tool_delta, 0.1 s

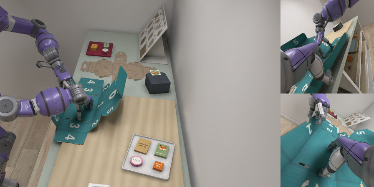R -185 1004 1196, 1 100 1, 18 -1 98, 84, tips 15 -2 124, 20 94 125, 3 100 125, -12 95 122. L -291 978 1313, 23 94 -26, -62 35 71, 29, tips 16 -17 107, 16 -77 108, 6 -43 75, -10 -41 66. Base. Camera 1038, 6 58 81, 99 -10 0

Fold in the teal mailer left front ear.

R502497514501501500485t501503501i500500500m500495502r500500500 L498499502500500500499t499500499m500500500r500500500 B500500500
